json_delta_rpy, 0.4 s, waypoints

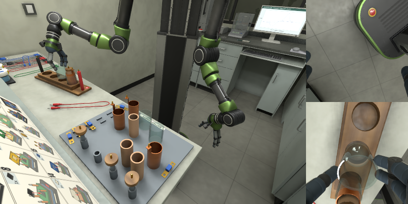R 289 -590 974, 0 0 -100, -98 -18 1, 48, tips 0 -33 145, 12 32 147, -12 33 146. L 166 314 674, -11 -10 -99, -69 -71 15, 126, tips 0 75 145, 12 -74 147, -12 -74 147. Base. Camera 915 205 1337, -79 -26 -56, -35 93 6

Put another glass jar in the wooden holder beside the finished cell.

{"right": {"position": {"x": 0.4, "y": 0.3, "z": -16.3}, "rotation": {"roll": -0.2, "pitch": 0.5, "yaw": 0.0}, "grip": 0.27, "thumb": {"thumb_x": 0.0, "thumb_y": 12.2, "thumb_z": -2.5}, "index": {"index_x": 0.0, "index_y": -10.3, "index_z": -2.0}, "middle": {"middle_x": 0.0, "middle_y": -10.3, "middle_z": -1.6}}, "left": {"position": {"x": 0.1, "y": 0.0, "z": 0.0}, "rotation": {"roll": -0.1, "pitch": -0.1, "yaw": 0.0}}}
